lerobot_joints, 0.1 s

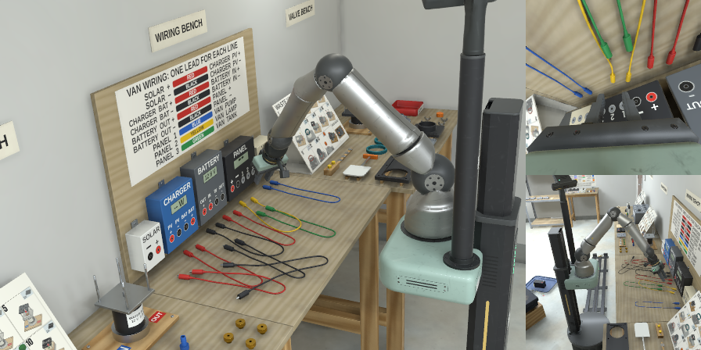R joints -16 37 -32 109 36 7 -8, 632 -145 113, 49 -30 -82, 53 85 0, 30. Torso joints 488. Base. Camera -273 1567 951, 43 -81 -39, -90 -44 -8
{"j1.pos": -16.1, "j2.pos": 37.3, "j3.pos": -32.4, "j4.pos": 109.2, "j5.pos": 36.4, "j6.pos": 6.8, "j7.pos": -8.3, "grip.pos": 28, "t1.pos": 488.5, "forward.pos": 0.0, "left.pos": 0.0, "turn_left.pos": 0.0}

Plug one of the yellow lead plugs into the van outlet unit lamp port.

{"j1.pos": -12.6, "j2.pos": 41.7, "j3.pos": -29.3, "j4.pos": 105.8, "j5.pos": 37.3, "j6.pos": 5.3, "j7.pos": -8.1, "grip.pos": 28, "t1.pos": 488.4, "forward.pos": -0.1, "left.pos": 0.0, "turn_left.pos": 0.0}
